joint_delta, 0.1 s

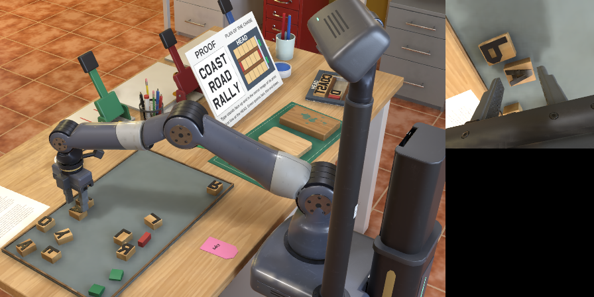R joints -21 72 27 0 80 114, 683 236 54, 1 0 -100, -100 5 -1, 50. Torso joints 445. Base. Camera -417 1144 1189, 46 -68 -57, -83 -56 0

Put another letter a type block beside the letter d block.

R499509503501486500500 B500500500
